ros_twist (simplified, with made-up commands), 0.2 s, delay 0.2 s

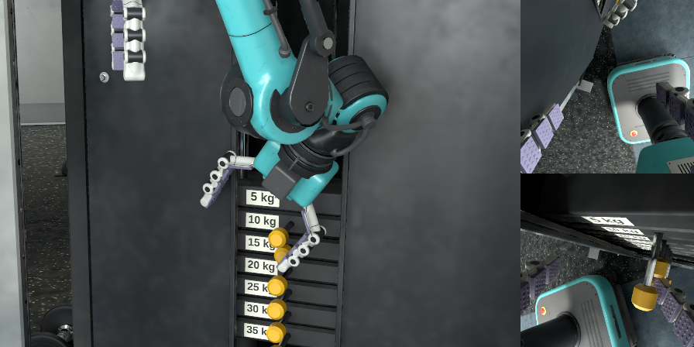R 523 146 572, -30 57 -77, 68 -44 -59, 116. L 384 194 772, 0 0 -100, 0 -100 0, 116. Camera 265 -780 871, 28 93 -22, 96 -28 2

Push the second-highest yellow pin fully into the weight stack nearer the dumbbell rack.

right_twist: {linear: {x: -0.083, y: -0.132, z: 0.000}, angular: {x: 0.00, y: 0.00, z: 0.00}}
right_gripper: {position: 0.116}
left_twist: {linear: {x: -0.001, y: 0.003, z: -0.001}, angular: {x: 0.00, y: 0.00, z: 0.00}}
left_gripper: {position: 0.116}
